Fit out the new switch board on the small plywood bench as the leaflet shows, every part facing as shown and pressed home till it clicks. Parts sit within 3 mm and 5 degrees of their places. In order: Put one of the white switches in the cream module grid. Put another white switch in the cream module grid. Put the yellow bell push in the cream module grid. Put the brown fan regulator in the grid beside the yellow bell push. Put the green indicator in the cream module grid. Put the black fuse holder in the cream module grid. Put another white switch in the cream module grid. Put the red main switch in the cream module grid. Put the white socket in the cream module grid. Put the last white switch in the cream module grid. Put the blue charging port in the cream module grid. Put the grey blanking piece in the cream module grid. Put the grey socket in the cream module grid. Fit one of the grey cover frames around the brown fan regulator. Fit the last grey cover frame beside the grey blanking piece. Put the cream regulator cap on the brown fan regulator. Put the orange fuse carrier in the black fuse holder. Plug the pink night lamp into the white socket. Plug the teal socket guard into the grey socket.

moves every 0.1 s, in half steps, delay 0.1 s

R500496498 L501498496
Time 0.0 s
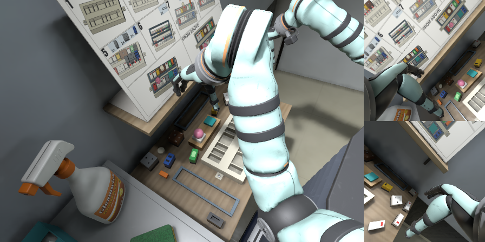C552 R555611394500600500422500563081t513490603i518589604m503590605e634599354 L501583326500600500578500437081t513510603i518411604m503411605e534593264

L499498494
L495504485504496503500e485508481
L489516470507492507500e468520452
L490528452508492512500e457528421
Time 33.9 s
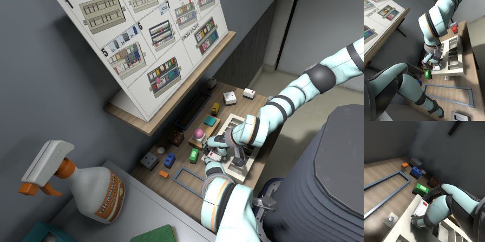C552 R510656325491599486417500556043t513510605i516566605m503566605e594614364 L509625291500600500519500402081t513510603i518411604m503410605e520562198

R502482500500498500500t500493499i499507500m500507500
R502470502502496500500i501509500m500508500e494492509
R503462515504486501500t500497500i502506500m500505500e495486530
R507460532506472499500i502501500m500501500
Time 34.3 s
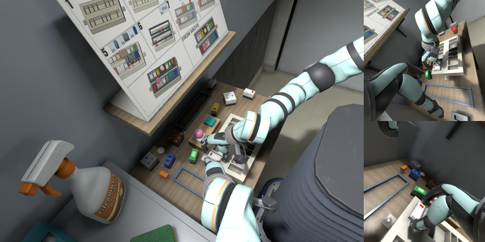C552 R510652326491599487415500553056t513504604i515573605m503573605e593613365 L509625291500600500519500402081t513510603i518411604m503410605e520562198

R510468548510458500500t500501500i502498500
R512478561514446500500t500501500
R511484565516442501500t500501500
R511488567516442501500
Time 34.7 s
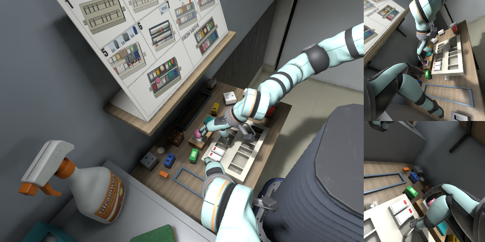C552 R511646337495600494402496521055t512505604i518573605m503573605e595608380 L509625291500600500519500402081t513510603i518411604m503410605e520562198

R513492565518442503500
R513496565517444505500e518446572
R513498565519444505500
R513498565519444505500
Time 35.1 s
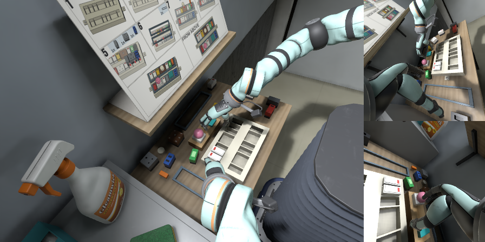C552 R513645352492600505403493478055t512505604i518572605m503573605e598598397 L509625291500600500519500402081t513510603i518411604m503410605e520562197

R513498565519444505500
R515500566519442505500
R515508568519442505500
R513516567517444505500
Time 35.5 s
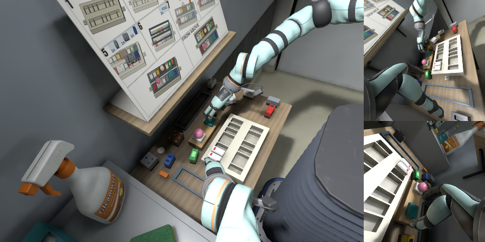C552 R516646366483597515422496438055t512506604i518572605m503573605e602585408 L509625291500600500519500402081t513510603i518411604m503410605e520562197

R511522563513450504500
R511522555511456504500
R509518542510464504500
R507514530506472503500
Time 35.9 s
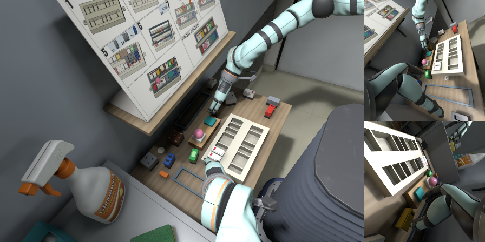C552 R517651379473595517449501414055t512506604i518572605m503573605e603579412 L509625291500600500519500402081t513510603i518411604m503410605e520562197

R507508519504480501500
R504502511504490501500
R503500505502496500500
hold
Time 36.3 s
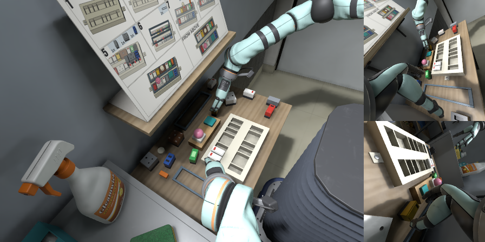C552 R518653383470594517460503408055t513506604i518572605m503573605e604583411 L509625291500600500519500402081t513510603i518411604m503410605e520562197

hold
hold
hold
R502502500497500495500
R500506502494500491500
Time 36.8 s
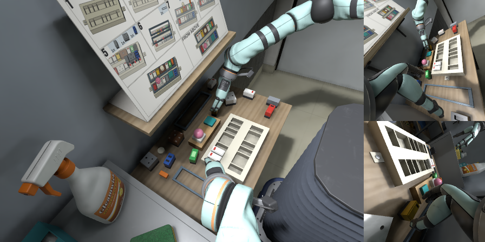C552 R518653383471594516461503408055t513506604i518572605m503573605e604583411 L509625291500600500519500402081t513510603i518411604m503410605e520562197

R498508502492500488500
R498512502492500488500
R500516502492502488500
R502518500494502491500
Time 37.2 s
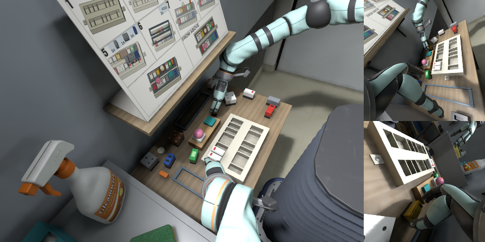C552 R517656383479597510461501408055t513506604i518572605m503573605e601585408 L509625291500600500519500402081t513510603i518411604m503410605e520562197

R502514500495500493500
R502508500
R502502498498500498500
hold
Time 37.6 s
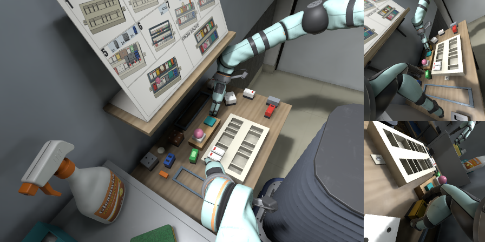C552 R517660383484598507461500408055t513506604i518572605m503573605e598588404 L509625291500600500519500402081t513510603i518411604m503410605e520562197

hold
hold
Rt500505500i500495500m500495500
hold
Rt500505500i500495500m500495500
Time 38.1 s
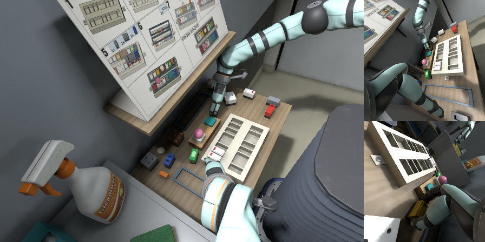C552 R517660383484599507460500408050t513508604i518570605m503570605e598588404 L509625291500600500519500402081t513510603i518411604m503410605e520562197

Rt500505500i500495500m500495500
Ri500495500m500495500
Rt500499500i499500500m500495500
Rt500505500i500498500m500499500
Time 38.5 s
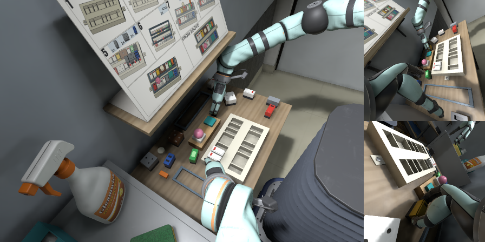C552 R517660383484599507460500408043t513510604i518565605m503565606e598588404 L509625291500600500519500402081t513510603i518411604m503410605e520562197

Rt501514498i500493499m500498499
Rt501522496i500488498m500495498
Ri500487498m500493498
Rt501521496i499485497m500491498
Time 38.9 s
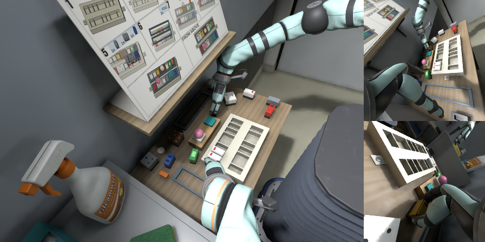C552 R517660383484599507460500408040t513513604i518565605m503566605e598588404 L509625291500600500519500402081t513510603i518411604m503410605e520562197

Rt502521496
hold
hold
R504486501507500507500
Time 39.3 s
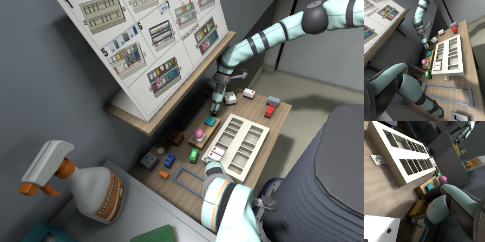C552 R517660383484599507460500408040t513512604i517565605m503565605e598588404 L509625291500600500519500402081t513510603i518411604m503410605e520562197

R504474501511500516500
R506462499516500525500
R507452497521502530500
R506442489521510532500
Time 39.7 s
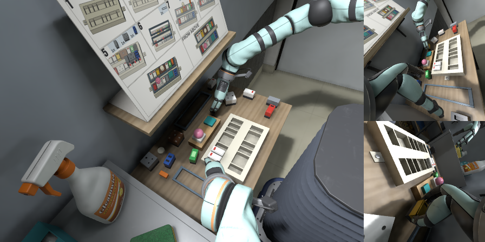C552 R517654383471594517460504409040t513512604i517564605m503565605e603585409 L509625291500600500519500402081t513510603i518411604m503410605e520562197

R506442475513520531500
R503460460494534513500
R500480451476546496500
R496492451472552487500
